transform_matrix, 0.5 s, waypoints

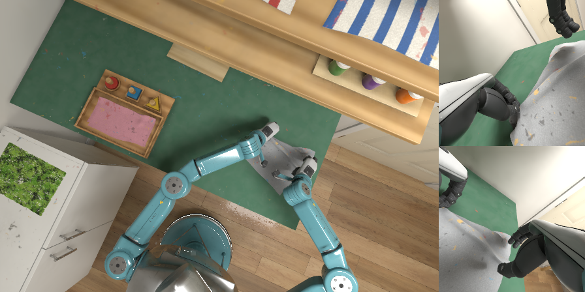R 676 -218 905, 6 -2 -100, 92 -39 6, 48, tips 15 15 125, 21 78 126, 5 78 125. L 758 -52 871, 13 -5 -99, -91 38 -14, 0, tips 15 -43 123, 21 -51 125, 4 -52 126. Base. Camera 514 69 1932, 10 4 -99, 41 -91 0
right matrix: 0.388 0.920 0.058 0.676 0.922 -0.388 -0.019 -0.218 0.005 0.061 -0.998 0.905; gripper: 0.048; thumb: 0.015 0.015 0.125; index: 0.021 0.078 0.126; middle: 0.005 0.078 0.125
left matrix: -0.384 -0.914 0.131 0.758 -0.923 0.380 -0.053 -0.052 -0.001 -0.142 -0.990 0.871; gripper: 0.000; thumb: 0.015 -0.043 0.123; index: 0.021 -0.051 0.125; middle: 0.004 -0.052 0.126
base: 0.000 0.000 0.000

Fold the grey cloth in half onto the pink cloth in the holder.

right matrix: 0.386 0.921 0.053 0.676 0.923 -0.386 -0.018 -0.217 0.004 0.056 -0.998 0.894; middle: 0.004 0.078 0.125
left matrix: -0.384 -0.914 0.131 0.758 -0.923 0.380 -0.053 -0.052 -0.002 -0.141 -0.990 0.870; thumb: 0.017 -0.056 0.118; index: 0.020 -0.040 0.120; middle: 0.005 -0.046 0.123
